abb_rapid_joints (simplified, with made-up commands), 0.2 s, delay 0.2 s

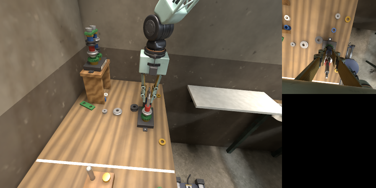R joints -13 35 109 0 36 42, 736 167 134, 0 0 -100, -48 -88 0, 25. Torso joints 143. Base. Camera 301 462 566, 68 -39 -62, -44 -89 8
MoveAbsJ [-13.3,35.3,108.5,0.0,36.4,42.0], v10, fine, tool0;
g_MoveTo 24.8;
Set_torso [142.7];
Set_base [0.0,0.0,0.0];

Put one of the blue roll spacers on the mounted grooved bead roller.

MoveAbsJ [-13.3,36.0,108.9,0.0,35.3,42.1], v20, fine, tool0;
g_MoveTo 39.9;
Set_base [0.1,0.1,0.0];
